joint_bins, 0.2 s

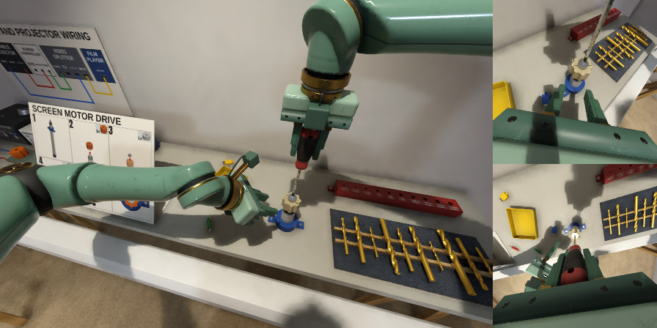R joints 124 21 -104 95 -96 103 -134, 458 -70 275, -1 0 -100, -15 -99 0, 32. L joints 74 37 -85 125 -150 61 18, 427 -8 121, 36 -63 -69, -87 -50 0, 37. Torso joints 343. Base. Camera 146 10 524, 72 9 -69, 12 -99 0

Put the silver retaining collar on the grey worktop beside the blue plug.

128 127 128 127 128 128 128 0 128 128 128 128 128 128 128 85 128 128 128 128
